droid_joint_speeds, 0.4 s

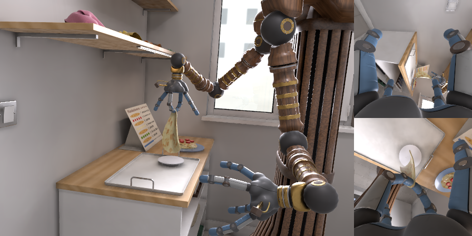R joints 47 50 -81 123 58 -116 172, 543 -135 296, 1 1 -100, -30 -96 -2, 0, tips 0 -11 165, 127 0 172, 0 8 166, -136 0 166. L joints 25 -14 64 96 88 -107 131, 239 561 143, 92 -31 -25, 39 62 67, 195, tips 0 110 179, 110 0 179, 0 -110 179, -110 0 179. Torso joints 519. Base. Camera 213 1417 512, 20 -97 -16, -98 -21 5

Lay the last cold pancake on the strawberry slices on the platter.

[0.41, 0.47, -0.21, 0.11, 0.42, 0.35, -0.04, 1.00, 0.000, 0.000, 0.000, 0.000, 0.000, 0.000, 0.000, 0.000, 0.000, 0.000, 0.000, 0.000, 0.00, 0.00, 0.00, 0.00, 0.00, 0.00, 0.00, 0.00, 0.000, 0.000, 0.000, 0.000, 0.000, 0.000, 0.000, 0.000, 0.000, 0.000, 0.000, 0.000, -0.002, 0.000, 0.000, 0.000]
